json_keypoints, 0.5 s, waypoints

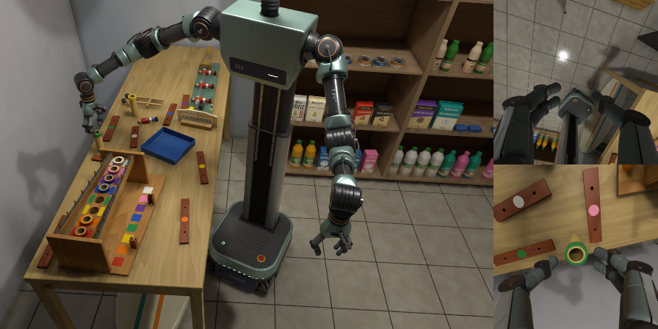R 296 -715 146, 0 0 -100, 98 19 0, 53, tips 0 -35 145, 12 35 146, -12 34 146. L 589 452 292, 0 1 -100, 58 -82 -1, 45, tips 0 31 145, 12 -30 146, -12 -31 147. Base. Camera 1341 462 1260, -69 -27 -67, -41 91 5
{"right": {"points": [296.5, -715.2, 266.3, 260.7, -721.8, 146.2, 332.2, -707.6, 146.3], "thumb": [0.0, -35.5, 145.4], "index": [11.5, 34.6, 146.3], "middle": [-11.5, 34.4, 146.4]}, "left": {"points": [589.3, 451.5, 411.6, 607.7, 426.1, 291.4, 570.3, 478.8, 291.9], "thumb": [0.0, 31.4, 145.2], "index": [11.5, -29.9, 146.3], "middle": [-11.5, -30.7, 146.8]}, "base": [0.0, 0.0, 0.000]}

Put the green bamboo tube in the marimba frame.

{"right": {"points": [296.0, -716.4, 237.9, 265.8, -722.6, 118.0, 326.4, -711.2, 117.9], "thumb": [0.0, -29.0, 145.4], "index": [11.5, 28.4, 146.3], "middle": [-11.5, 28.2, 146.4]}, "left": {"points": [589.4, 451.6, 411.5, 607.8, 426.0, 291.3, 570.3, 478.9, 291.8], "thumb": [0.0, 31.6, 145.3], "index": [11.5, -30.1, 146.3], "middle": [-11.5, -30.8, 146.7]}, "base": [0.1, 0.1, 0.000]}
